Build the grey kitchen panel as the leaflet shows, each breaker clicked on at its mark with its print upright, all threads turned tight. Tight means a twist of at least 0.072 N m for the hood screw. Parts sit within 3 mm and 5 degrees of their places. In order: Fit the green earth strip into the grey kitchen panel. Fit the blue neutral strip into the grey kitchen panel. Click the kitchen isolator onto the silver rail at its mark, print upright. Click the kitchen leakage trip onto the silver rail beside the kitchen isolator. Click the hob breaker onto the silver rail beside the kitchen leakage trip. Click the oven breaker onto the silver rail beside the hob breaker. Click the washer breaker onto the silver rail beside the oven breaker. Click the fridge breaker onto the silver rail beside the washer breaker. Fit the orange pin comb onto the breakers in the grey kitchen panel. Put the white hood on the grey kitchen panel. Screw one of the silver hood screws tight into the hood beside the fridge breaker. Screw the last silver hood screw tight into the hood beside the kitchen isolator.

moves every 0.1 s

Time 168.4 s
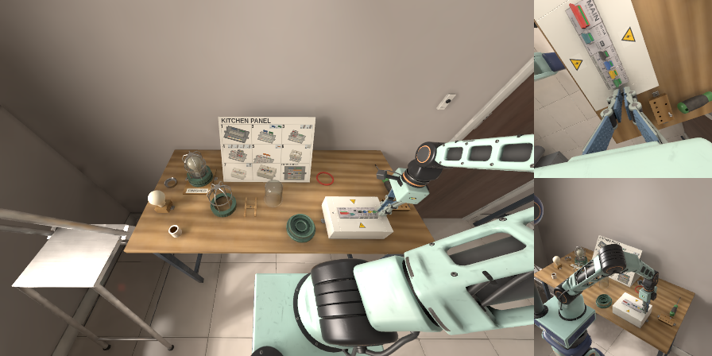C551 R610650333500600500516500599007e595523267 E500550

R500501499500556500500e486490513
R500501499500556500500
R499501498500557499500
R499501498500557498500
R499501498499556499500e486493514
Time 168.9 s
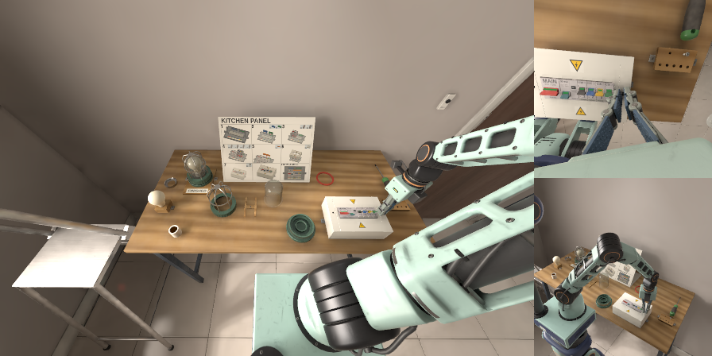C551 R610650333500600501597500524007e587518274 E500550

R499501498499556500500
R498501498500556500500
R498501498500556500500
R497501498500556501500
R497501498500557501500
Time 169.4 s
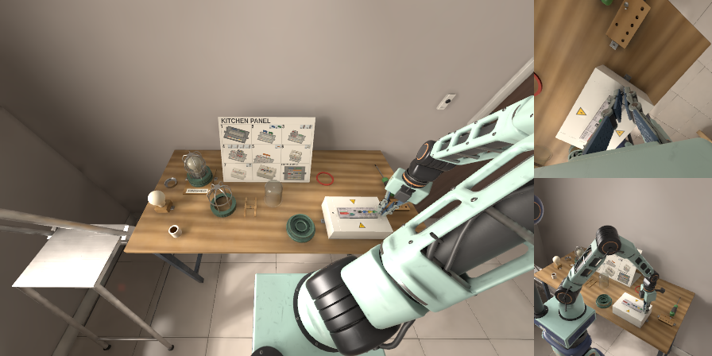C551 R610651333500600501569500428007e579516281 E500550

R497501498500557500500e489498511
R497501499500557500500
R497501499500556501500
R497502499500552501510
R498501499500534500505
